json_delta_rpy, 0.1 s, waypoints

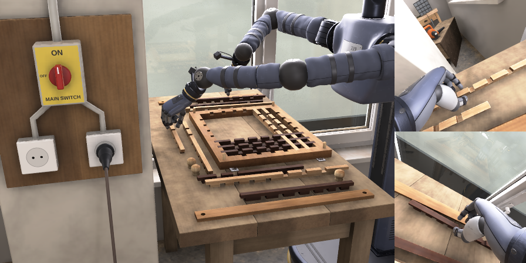R 439 -414 46, 14 -1 -99, -5 -100 0, 10, tips 15 29 124, 15 65 125, 7 43 74, -10 40 66, -21 39 60. L 729 -108 28, 0 -25 -97, -100 -1 0, 10, tips 15 -28 124, 15 -64 125, 6 -43 74, -10 -40 66, -22 -39 59. Base. Camera 932 1355 587, -18 -91 -37, -98 20 -2

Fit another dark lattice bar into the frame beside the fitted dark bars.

{"right": {"position": {"x": 0.0, "y": -0.7, "z": -0.6}, "rotation": {"roll": -0.2, "pitch": 0.1, "yaw": 0.3}, "thumb": {"thumb_x": 0.1, "thumb_y": -0.2, "thumb_z": 0.0}, "index": {"index_x": -0.8, "index_y": -0.8, "index_z": -0.1}, "middle": {"middle_x": -0.1, "middle_y": 0.7, "middle_z": -0.1}, "ring": {"ring_x": -0.1, "ring_y": -0.1, "ring_z": 0.1}, "little": {"little_x": 0.3, "little_y": 0.0, "little_z": 0.1}}, "left": {"position": {"x": 0.2, "y": 0.8, "z": -5.3}, "rotation": {"roll": 0.0, "pitch": 0.0, "yaw": 0.1}, "thumb": {"thumb_x": 0.1, "thumb_y": 0.1, "thumb_z": 0.0}, "index": {"index_x": 0.7, "index_y": 0.7, "index_z": -0.1}, "middle": {"middle_x": -0.3, "middle_y": -0.4, "middle_z": -0.9}, "ring": {"ring_x": 0.0, "ring_y": 0.1, "ring_z": 0.0}, "little": {"little_x": 0.4, "little_y": -0.5, "little_z": -0.4}}}
